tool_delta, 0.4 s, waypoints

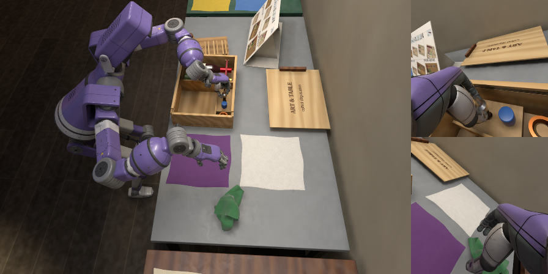R -24 1019 573, 0 100 0, 99 0 10, 60, tips 15 9 124, 21 84 125, 4 84 125, -12 85 122. L 43 1115 1008, 15 98 -11, -83 6 -56, 9, tips 14 -31 124, 15 -64 125, 7 -45 63, -10 -43 56. Base. Camera 1202, -4 83 56, 100 4 0

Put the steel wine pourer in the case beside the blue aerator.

R500500500500500500501t500500500i500499500m500500500r500499500 L497500513501500500491t501486496i502513496m500501501r500500500 B500500500
